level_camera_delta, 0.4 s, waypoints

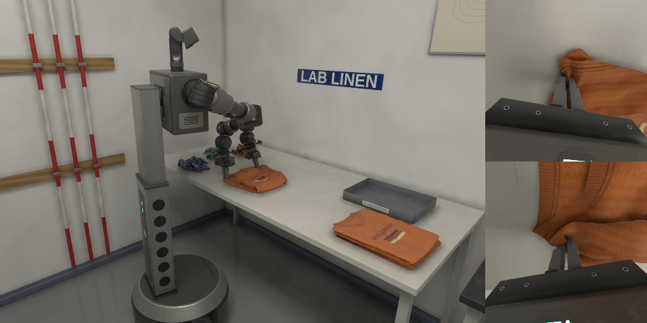R -94 720 1829, 6 100 -7, 89 -9 -45, 7. L 100 718 2010, 33 93 14, 49 -4 -87, 5. Base. Camera 736, 0 32 95, 100 -1 0

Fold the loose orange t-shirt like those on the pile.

R502501499500500500501 L502501498501500500496 B500500500
